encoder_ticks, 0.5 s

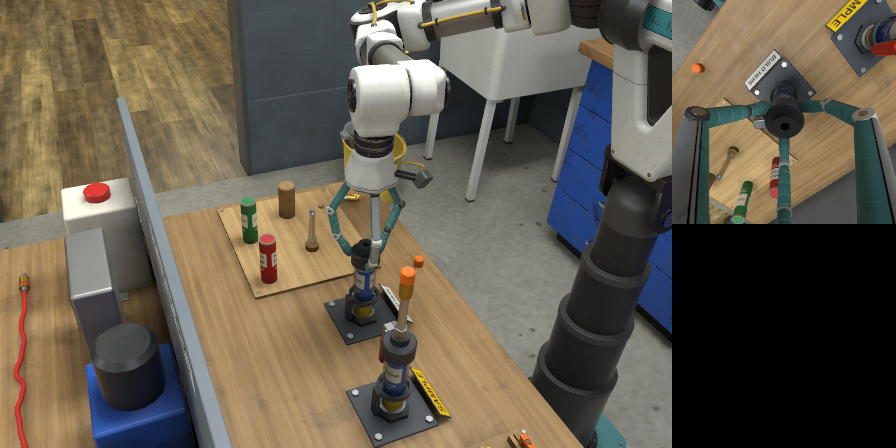R joints 65 42 -75 124 73 -98 63, 469 -113 140, 0 1 -100, 96 27 0, 43, tips 0 -27 198, 24 14 198, -25 15 199. Torso joints 472. Base. Camera 842 607 804, -32 -73 -60, -92 38 2
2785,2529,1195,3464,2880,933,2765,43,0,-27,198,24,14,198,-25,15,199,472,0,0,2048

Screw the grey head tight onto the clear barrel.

2724,2512,1262,3466,2848,886,3553,28,0,-6,192,-6,0,187,4,-4,188,472,0,0,2048
